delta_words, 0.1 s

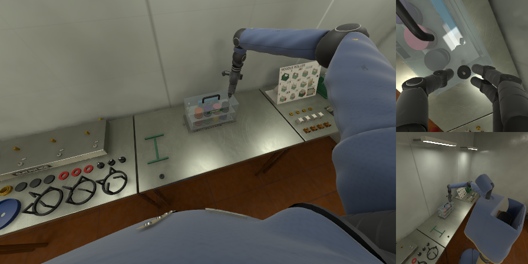R 237 674 834, 0 100 0, 32 0 95, 36, tips 0 -29 176, 15 30 177, -15 30 178. Base. Head -2 54. Camera 889, 0 81 58, 100 0 0

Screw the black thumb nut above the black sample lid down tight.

R right 1 away 1 ccw 26 open 2t500500500i500501500m500500500 E499500
